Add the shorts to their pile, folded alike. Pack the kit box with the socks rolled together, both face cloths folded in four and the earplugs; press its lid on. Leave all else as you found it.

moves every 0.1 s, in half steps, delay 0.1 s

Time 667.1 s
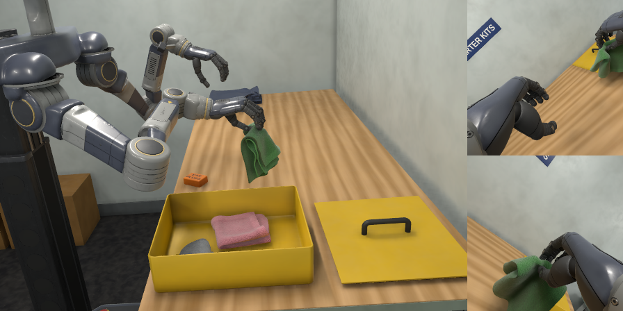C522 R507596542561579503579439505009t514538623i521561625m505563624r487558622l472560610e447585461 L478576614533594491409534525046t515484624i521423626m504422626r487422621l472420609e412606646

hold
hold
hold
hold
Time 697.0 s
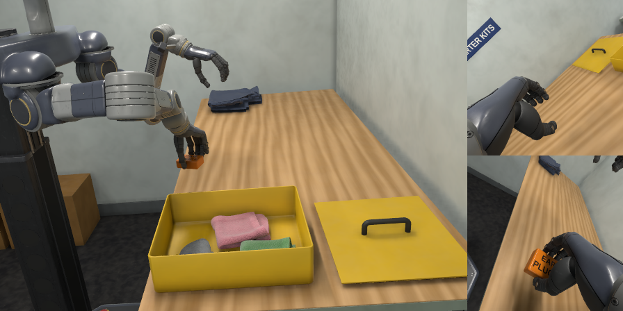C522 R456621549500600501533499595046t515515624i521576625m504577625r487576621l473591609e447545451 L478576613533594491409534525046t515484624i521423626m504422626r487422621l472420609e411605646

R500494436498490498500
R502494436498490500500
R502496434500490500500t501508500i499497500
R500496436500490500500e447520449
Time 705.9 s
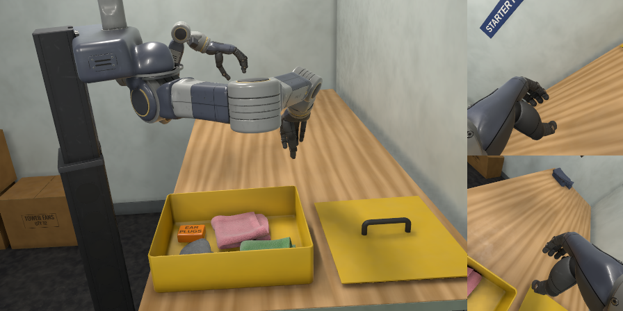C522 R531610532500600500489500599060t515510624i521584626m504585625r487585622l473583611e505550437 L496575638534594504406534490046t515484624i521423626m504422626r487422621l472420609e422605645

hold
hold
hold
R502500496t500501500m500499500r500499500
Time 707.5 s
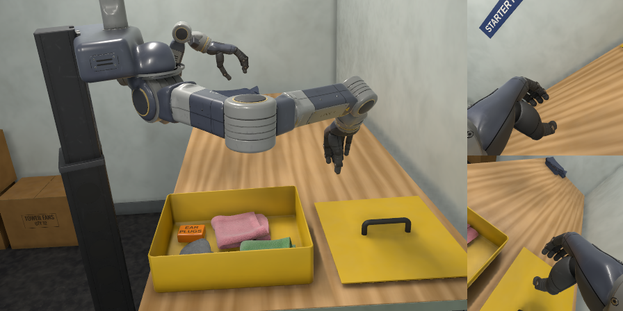C522 R558614507500600500494500600049t515516624i521579626m504580625r487580622l473582609e502557433 L496575638534594504406534490046t515484624i521423626m504422626r487422621l472420609e422605645

R546512463500502500500t500504500i500498500m500499500e513512513
R544512465500502500500t500499500r500498500e515508515
R544518465500504498500t500499500m500499500l500499500
R540522468t500499500i500499500m500498500l500499500
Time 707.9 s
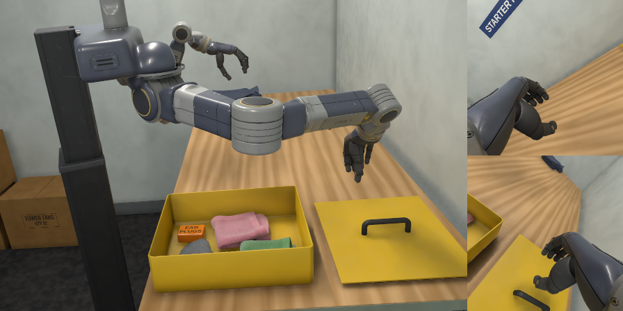C522 R568617499500600500497500600045t515518625i521577626m504578625r487578622l473580609e505559436 L496576638534594504406534490046t515484624i521423626m504422626r487422621l472420609e422605645

R538530472r500499500
R537538476500502500500i500499500m499500500r500499500l500499500
R535544478t500501500m500499500
R531546478498502500500i500498500m501500500r500499500l500499500
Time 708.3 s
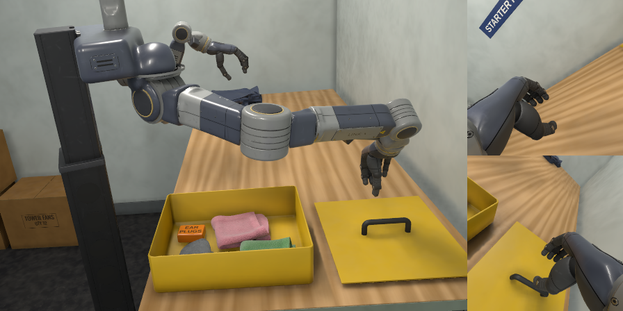C522 R577624493500600501498499600044t515517625i521576626m504577625r487577622l473579609e509564441 L496575638534594504406534490046t515484624i521423626m504422626r487422621l472420609e423605645

R527546482498502498500t500501500i500499500m500499500e522518531
R523540485m500499500
R514524491
hold
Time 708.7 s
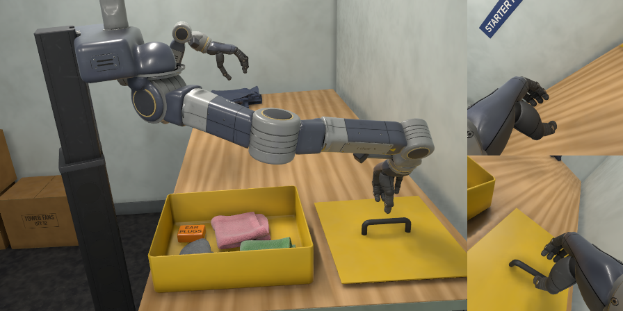C522 R583634489500600500499500600042t515518625i521575626m504576625r487576622l472578609e513569447 L497576638534594504406534490046t515484624i521423626m504422626r487422621l472420609e422605645

hold
hold
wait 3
R496498500
hold
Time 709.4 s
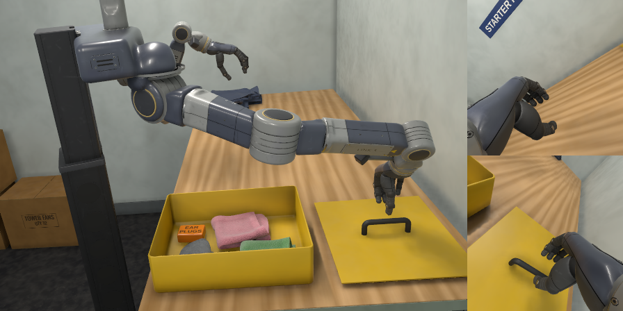C522 R584634489500600500499500600042t515518625i521575626m504575625r487576622l472578609e514569448 L496576638534594504406534490046t515484624i521423626m504422626r487422621l472420609e422605645

hold
hold
R500504498l500499500
R502510496500502500500t500501500r500499500
R502514494
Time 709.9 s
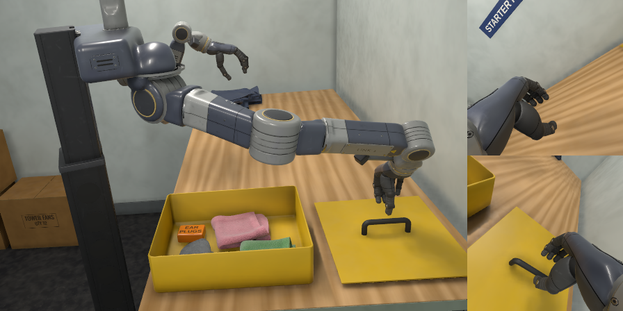C522 R584635489500600500499500600042t515518625i521575626m504575625r487576622l472578609e514570448 L496575638534594504406534490046t515484624i521423626m504422626r487422621l472420609e422605645

R504516494i500499500
R502516494m500499500
R500516496i500498500m500501500r500498500l500498500
R500518498t500506499i500496499m500499500
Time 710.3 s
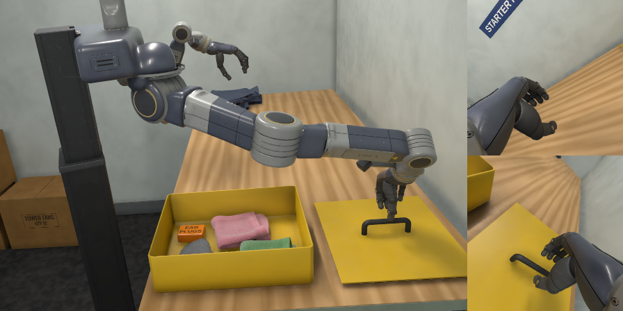C522 R585638488500600500500500600041t515519625i521574626m504575625r487575622l472577609e514572450 L496576638534594504406534490046t515484624i521423626m504422626r487422621l472420609e422605645

R498518498t500503500i500497500m500497500r500497500l500498500
R498516500t500508499i500495499m500498500l500498500
R498516500t501517496i500490498m500495499r500497500l500496500
R498516500t500501500i500499500m500499500
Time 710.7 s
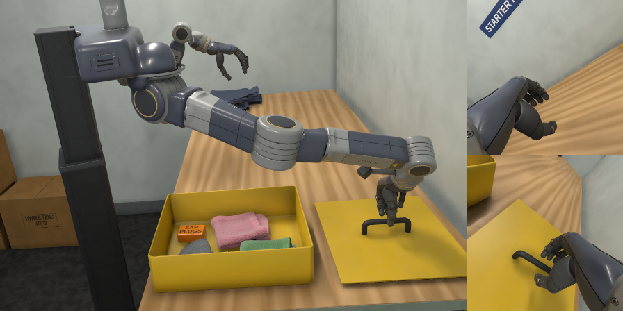C522 R585643487500600500500500600033t515523624i521570625m504573625r487572622l472575609e515574451 L496576638534594504406534490046t515484624i521423626m504422626r487422621l472420609e422605645

R498514500t501508498i500495499m500496499r500498500
Rt499492502i500504501m500499501
hold
Rt499498502i500499501m500498501r500496500l500496500
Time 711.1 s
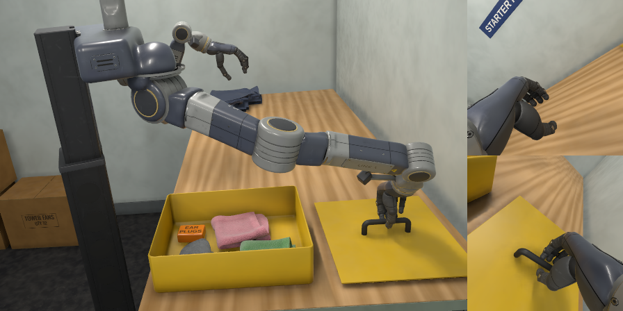C522 R585646487500600500500500600021t516531623i521565624m504570625r487570622l472572609e515576453 L496576638534594504406534490046t515484624i521423626m504422626r487422621l472420609e422605645

Rm500495500r500495500l500495500
Rt500505500i500495500m500494500r500495500l500495500
Rt500505500i500495500m500494500r500495500l500494500
Rt500505500i500499500m500494500r500495500l500494500
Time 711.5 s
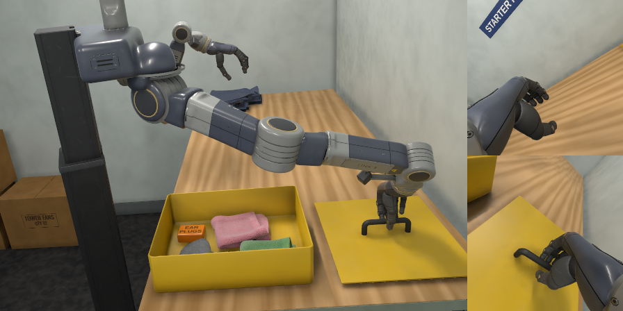C522 R585646487500600500500500600021t515529625i521565626m504565626r487565622l472567609e515575453 L496575638534594504406534490046t515484624i521423626m504422626r487422621l472420609e422605645

Rt500504500i500501500m500494500r500495500l500494500
Rt500505500m500499500r500495500l500494500
Rt500501500i500499500m500498499r500495500
Rt501514495i500491498m500495498r500498499
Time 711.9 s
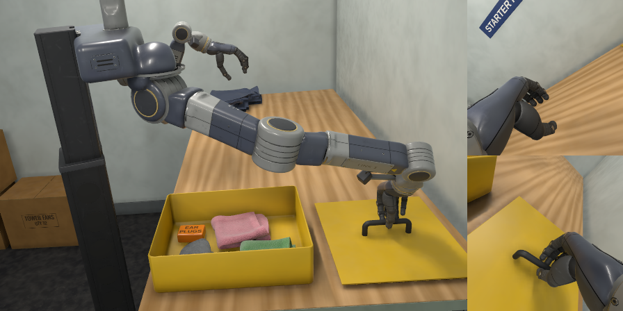C522 R585645487500600500500500600014t515534625i521564626m504560626r487560622l472559609e515575453 L496576638534594504406534490046t515484624i521423626m504422626r487422621l472420609e422605645

Rt503528487i499484494m500491496r501495498
Rt505537480i499481492m500489495r501493497
Rt505535481m501488494r501494498
R496498500t505535482
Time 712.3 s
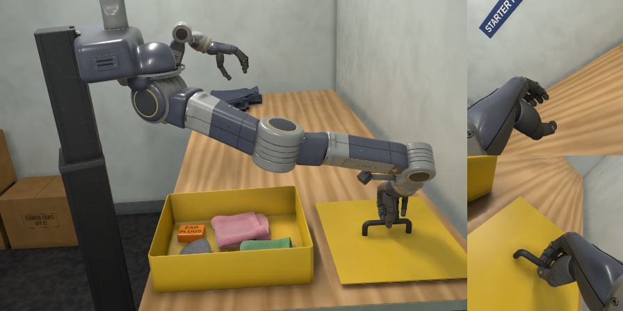C522 R585646487500600500500500600008t515537624i520560624m504560625r487559622l472557609e515575453 L497576638534594504406534490046t515484624i521423626m504422626r487422621l472420609e422605645

R496498500500502500500r501493497
hold
Rr500494498
hold
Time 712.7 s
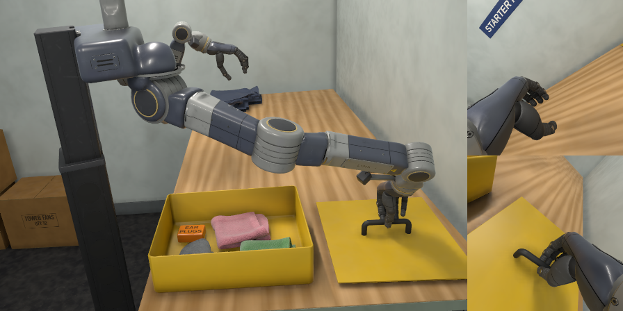C522 R585646487500600500500500600008t515537624i520560625m505560625r488559622l472557609e515576452 L496575638534594504406534490046t515484624i521423626m504422626r487422621l472420609e422605645

R498496500
R498490500
R498480500
R498474500
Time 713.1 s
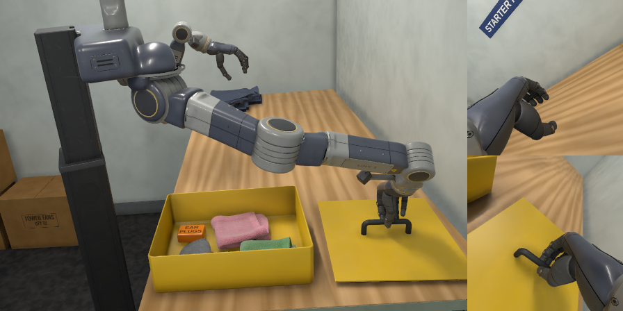C522 R585645487500600500500500600008t516537624i520560625m505559625r487558622l472557609e515575452 L497576638534594504406534490046t515484624i521423626m504422626r487422621l472420609e422605645

R498472500t501534482i500480492m500489495e502482496
R496470500e506480496
R498470500t500533482i500478491
R496470502
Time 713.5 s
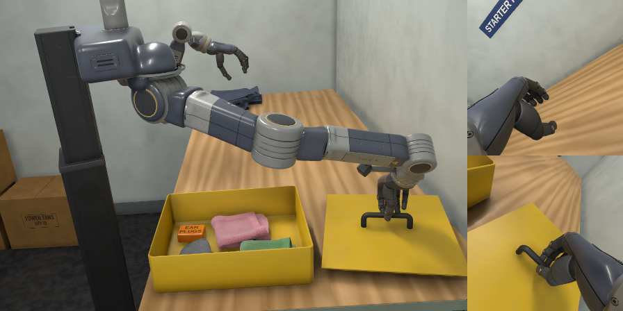C522 R585640487500600500501500600007t518538624i521562625m504559625r487555621l472557609e515572450 L497575638534594504406534490046t515484624i521423626m504422626r487422621l472420609e422605645

R496470500
R498468500
R498468500t500534482i496481492r501495498
R496468500
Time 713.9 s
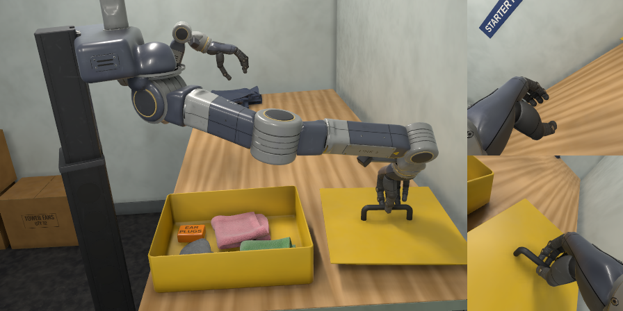C522 R585634487500600500501500600007t518537624i524560625m504559625r487557621l472557609e514569448 L497575638534594504406534490046t515484624i521423626m504422626r487422621l472420609e422605645

R496468500
R496468500
R494468500t499533482i499479491
R494466500e504482498
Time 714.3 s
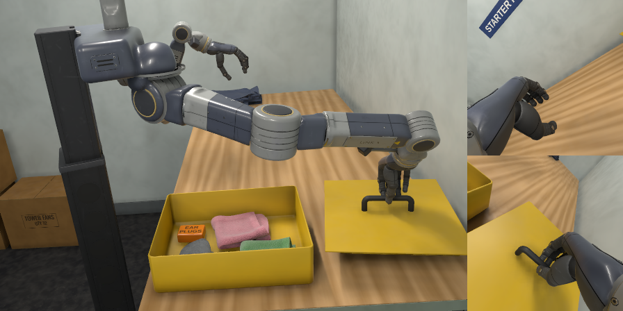C522 R585628487500600500501500600007t517537624i521561625m504559625r488556621l472557609e514566447 L497575638534594504406534490046t515484624i521423626m504422626r487422621l472420609e422605645

R496468500e500480498
R494470502e502482498
R494470502
R494470500
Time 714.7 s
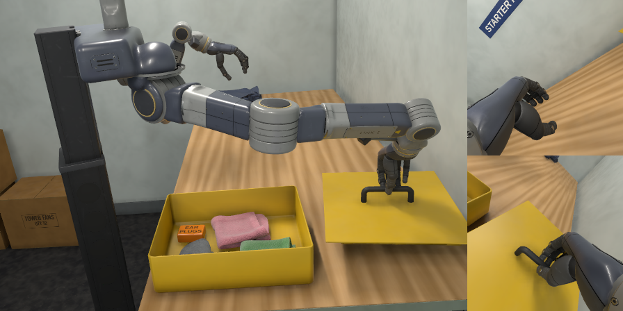C522 R584621487500600500501500600007t517537624i522561625m504559625r488556621l472557609e513563445 L497576638534594504406534490046t515484624i521423626m504422626r487422621l472420609e422605645

R494470498
R494472500
R494474500
R496474500t498533482
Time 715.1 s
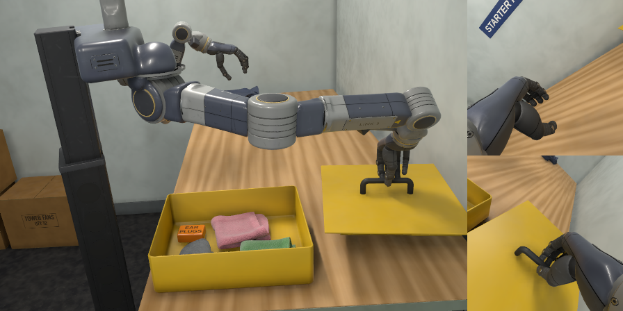C522 R583616487500600500501500600007t517537624i522561625m504559625r488556621l472557609e512560444 L497575638534594504406534490046t515484624i521423626m504422626r487422621l472420609e422605645

R496476500
hold
R496494500
hold
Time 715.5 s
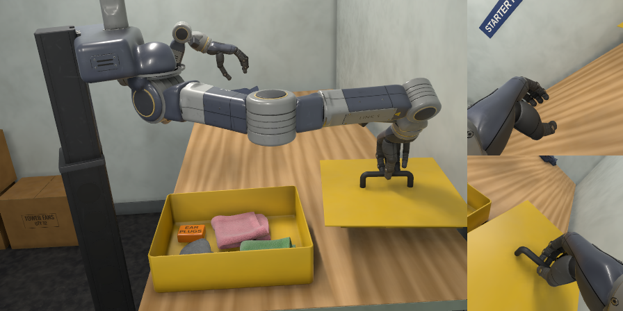C522 R583612487500600500501500600007t517537624i522561625m504559625r488556621l472557609e512558444 L497575638534594504406534490046t515484624i521423626m504422626r487422621l472420609e422605645

hold
B498501500
B491503500
B481507500
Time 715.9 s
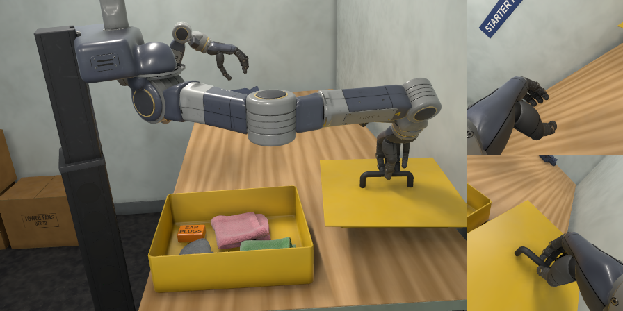C522 R583612487500600500501500600007t517537624i522561625m504559625r488556621l472557609e512558444 L496576638534594504406534490046t515484624i521423626m504422626r487422621l472420609e422605645

Rt497533483 B471510499
B462513499
B453516499
B447519499
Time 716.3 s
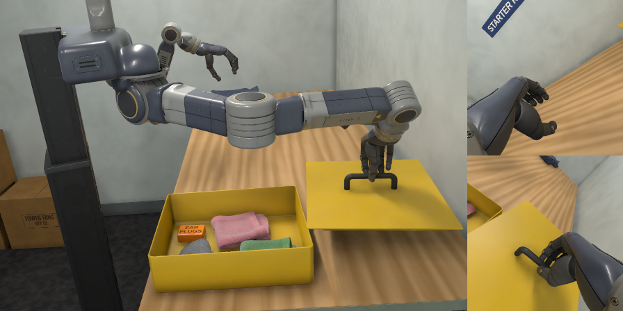C522 R571612486500600500501500600007t516537624i522561625m504559625r488556621l472557609e499558443 L484576638534594504406534491046t515484624i521423626m504422626r487422621l472420609e410605645

B443520499
B440521499
B438521499
B438522499
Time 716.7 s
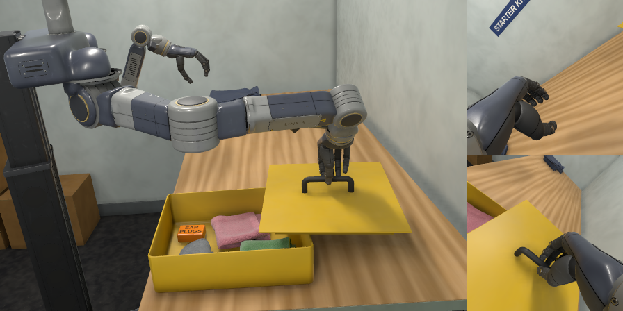C522 R544612486500600500501500600007t516537624i522561625m504559625r488557621l472557609e472558442 L458576637534594503406534491046t515484624i521423626m504422626r487422621l472420609e384605644

B439521499
B442520499
B447518499
B453517499
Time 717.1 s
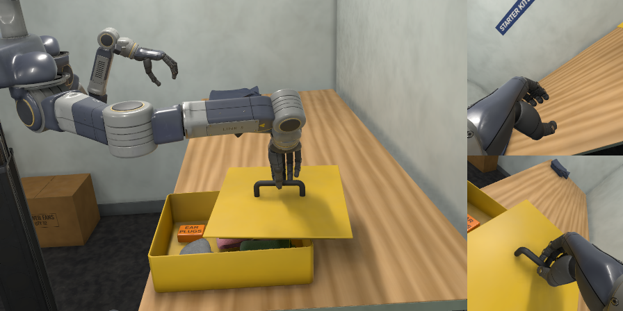C522 R515612485500600500502500600007t516537624i522561625m504559625r488557621l472557609e444558442 L429575636534594503406534491046t515484624i521423626m504422626r487422621l472420609e356605644

B460514499
B469511499
B478507500
B488504500
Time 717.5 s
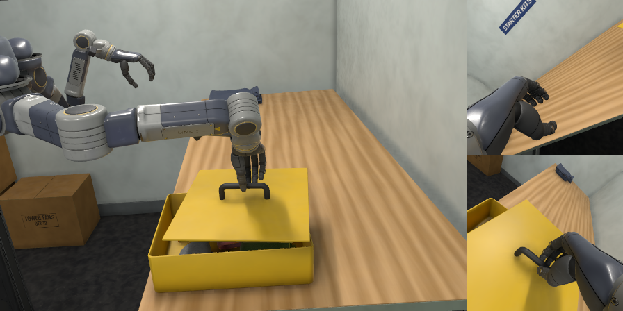C522 R495612484500600500502500600007t516537624i522561625m504559625r488557621l472557609e425558442 L410575636534594503406534491046t515484624i521423626m504422626r487422621l472420609e337605643

hold
hold
hold
hold
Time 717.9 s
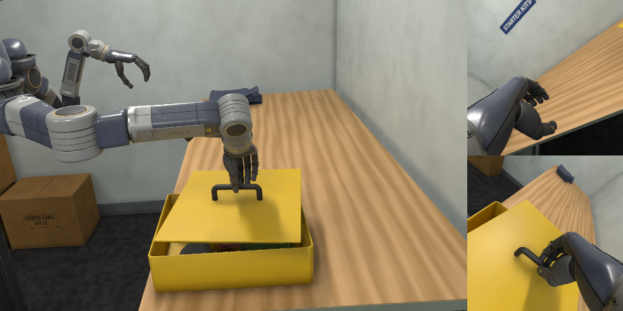C522 R493612484500600500502500600007t516537624i522561625m504559625r488557621l472557609e421558442 L408576636534594503406534491046t515484624i521423626m504422626r487422621l472420609e334605643

hold
Rt496533483
hold
hold
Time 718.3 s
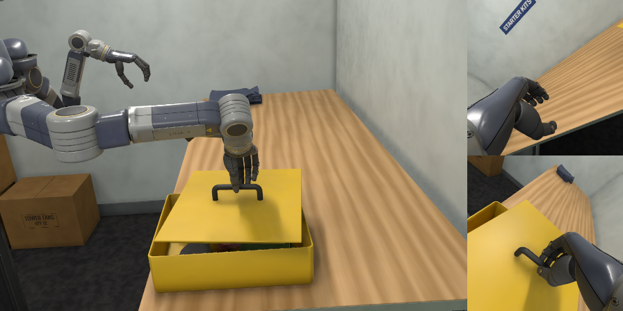C522 R493612484500600500502500600007t516537624i522560625m504559625r488557621l472557609e421558441 L408575636534594503406534491046t515484624i521423626m504422626r487422621l472420609e334605643

hold
R496496500500502500500
R496496500500504500500
R496496500500504500500 L494498500
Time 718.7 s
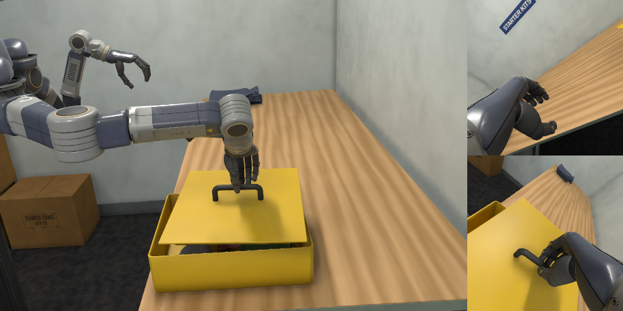C522 R493612484500600500502500600008t515537624i522560625m504559625r487558622l472557609e421558441 L408576636534594503406534491046t515484624i521423626m504422626r487422621l472420609e334605643

R496496500500506500500
R496496500500506500500
R496496500500508500500
R496496500500510500500
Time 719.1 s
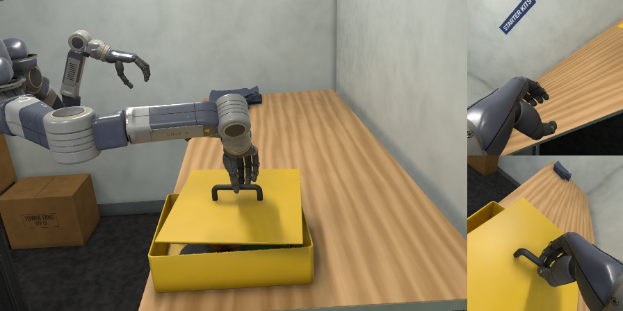C522 R492612484500600500506500600008t515537624i522560625m504559625r487558622l472557609e420558440 L408575636534594503406534491046t515484624i521423626m504422626r487422621l472420609e334605643

R496496500500510500500
R496496500500512500500
R496496502500514498500
R494496502500516498500
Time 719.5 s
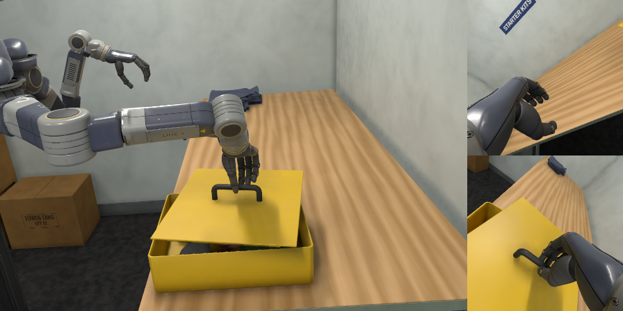C522 R492612484500600500515500599008t514537624i522560625m504559625r487558622l472557609e418558438 L408575636534594503406534491046t515484624i521423626m504422626r487422621l472420609e334605643

R494496500500518500500
R494496498500520500500
R496496500500524500500e485488485
R496496502500524500500t499533483
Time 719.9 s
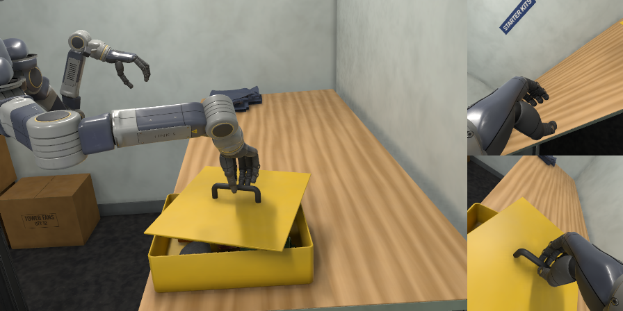C522 R492612484500600500528500596008t514537624i522560625m504559625r487558622l472557609e415558434 L408575636534594503406534491046t515484624i521423626m504422626r487422621l472420609e334605643

R494494500500526500500
R492496500500528500500
R494496500502528498500
R494496500502528498500e483482487
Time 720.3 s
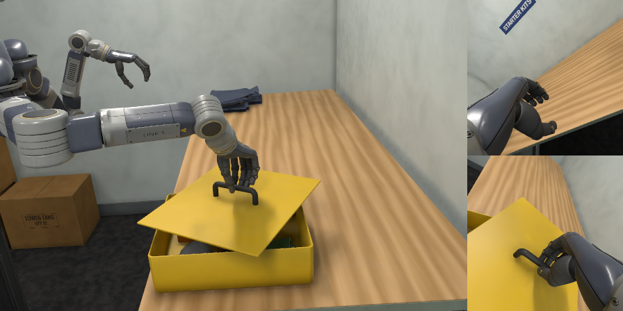C522 R491612484499600500547501588008t515537624i522560625m504559625r487558622l472557609e410556430 L408575636534594503406534491046t515484624i521423626m504422626r487422621l472420609e334605644

R494496500500530500500
R494496500500532500500
R494498500500532500500
R494496500500530500500
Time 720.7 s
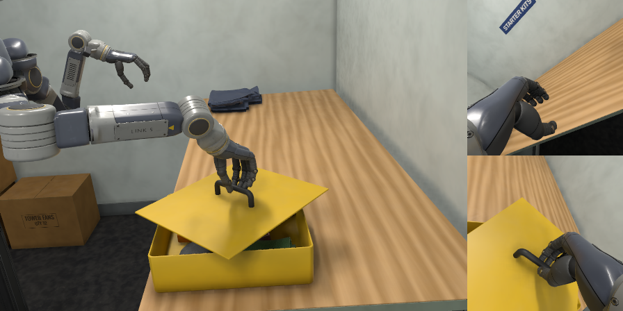C522 R490612484500600500566500575008t515537624i522560625m504559625r487558622l472557609e407551427 L408575636534594503406534491046t515484624i521423626m504422626r487422621l472420609e334605643

R494496502500530500500e494458502
R494496500500530500500
R494496500500530500500
R494498500500528498500e498470506
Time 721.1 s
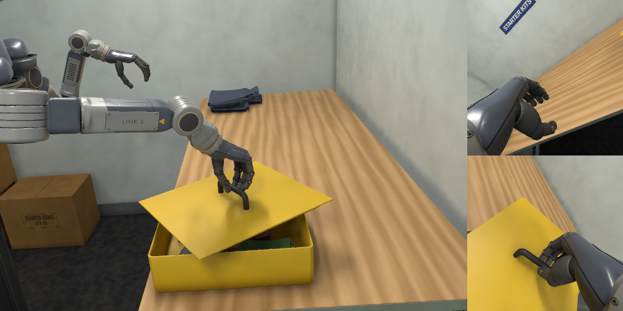C522 R490612484500600500581500558008t515537624i522560625m504559625r487558622l472557609e405543427 L408575636534594503406534491046t515484624i521423626m504422626r487422621l472420609e334605643

R494500500500526498500e502484506
R494502500500526500500e502498502
R494502500500524500500e504504502
R496502500500522500500e506510502
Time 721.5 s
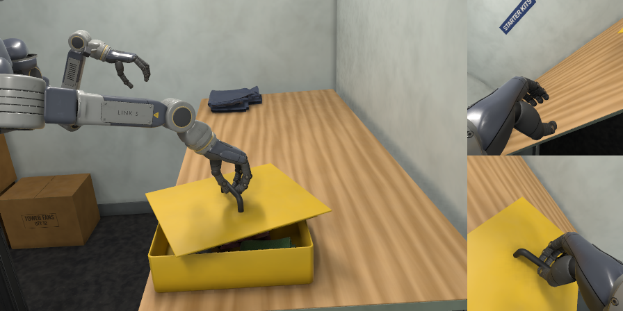C522 R489613484500600500591500540008t515537624i522560625m504559625r487558622l472557609e404539428 L408575636534594503406534491046t515484624i521423626m504422626r487422621l472420609e334605643

R496502500500518500500
R496502502500516500500e506504504
R496502500500516500500
R496502500500514500500
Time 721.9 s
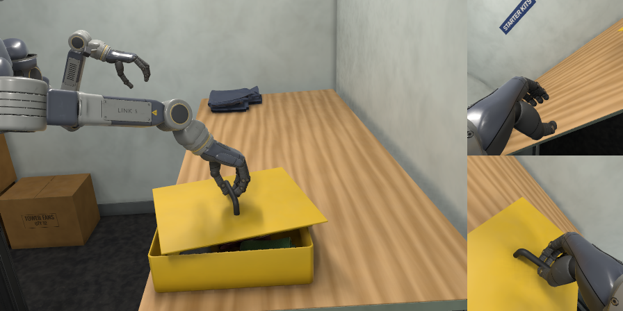C522 R489614484500600500596500527008t514536624i522559625m504559625r487558622l472557609e405540428 L408575636534594503406534491046t515484624i521423626m504422626r487422621l472420609e334605643

R496502500500512500500
R496502502500510500500
R496502502500508500500
R496502500500506500500
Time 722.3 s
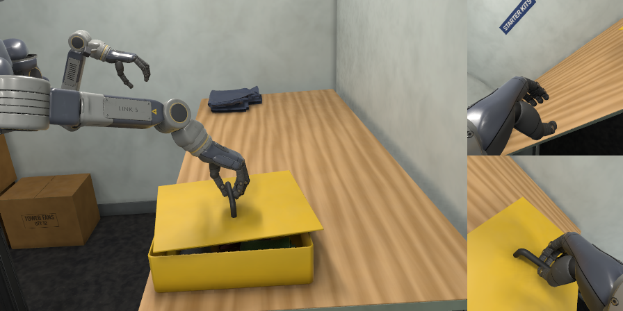C522 R488615484500600500599500517008t515537624i522560625m504559625r487558622l472557609e406539429 L408575636534594503406534491046t515484624i521423626m504422626r487422621l472420609e334605643

R496502500500504500500
R496500500498504500500
R496500500500504500500t500533483i498480491m501489495r501493497
hold
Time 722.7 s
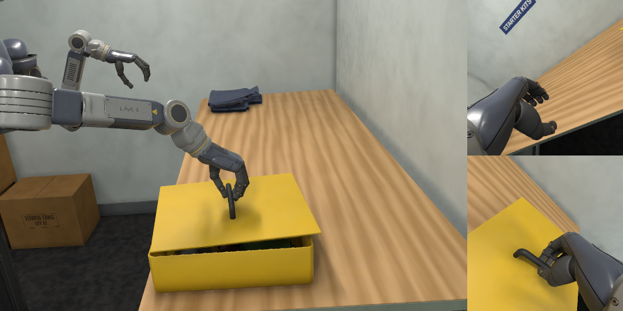C522 R488616484500600500599500513008t514537624i522559625m504559625r487558622l472557609e407539430 L408575636534594503406534491046t515484624i521423626m504422626r487422621l472420609e334605643

R498496498500502500500
hold
R498496500
hold
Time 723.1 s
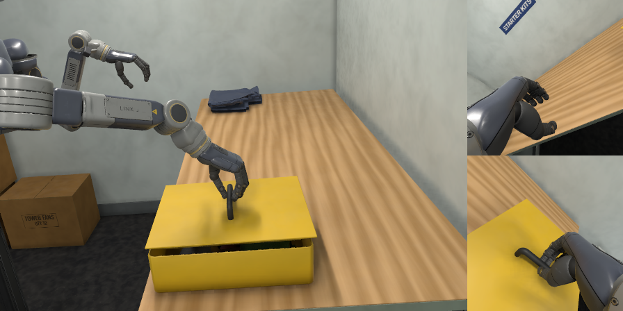C522 R488617484500600500599500512008t515537624i519560625m504559625r488556621l472557609e407539430 L408575636534594503406534491046t515484624i521423626m504422626r487422621l472420609e334605643

hold
R496498502
R496500502
R496502502
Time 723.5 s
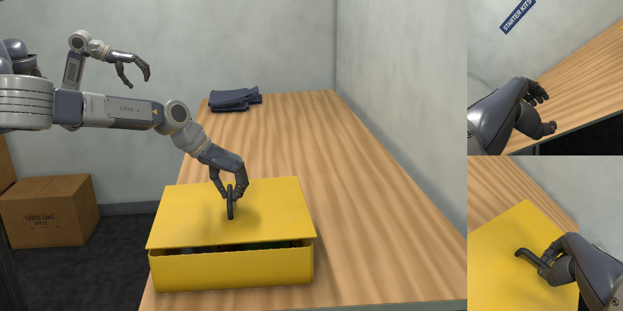C522 R488617484500600500599500512008t515537624i519560625m504559625r488556621l472557609e407540430 L408575636534594503406534491046t515484624i521423626m504422626r487422621l472420609e334605643

R496502500
R494502502500502500500r501496498
R496502502
R496502500
